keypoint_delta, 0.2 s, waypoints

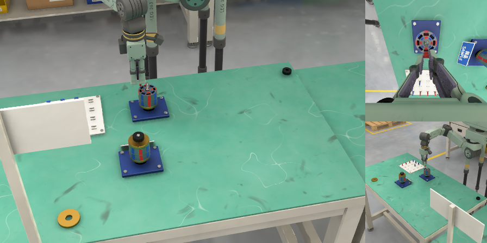R -144 946 1270, 0 100 0, 21 0 -98, 12. Base. Camera 1088, 0 67 75, 100 0 0

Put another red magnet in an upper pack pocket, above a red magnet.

R500505500501500495499500505 B500500500
